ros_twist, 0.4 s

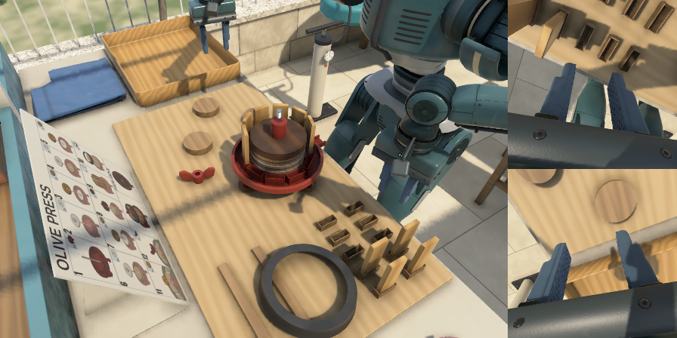R 390 -331 221, 0 0 -100, 98 -18 0, 47. L 310 263 164, 0 -1 -100, 24 -97 1, 34. Base. Camera 768 524 694, -35 -61 -71, -86 51 -1

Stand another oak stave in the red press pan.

right_twist: {linear: {x: 0.000, y: 0.000, z: 0.000}, angular: {x: 0.00, y: 0.00, z: 0.00}}
right_gripper: {position: 0.047}
left_twist: {linear: {x: -0.007, y: 0.119, z: -0.022}, angular: {x: 0.01, y: 0.01, z: -0.49}}
left_gripper: {position: 0.034}
cmd_vel: {linear: {x: 0.000, y: 0.000}, angular: {z: 0.000}}
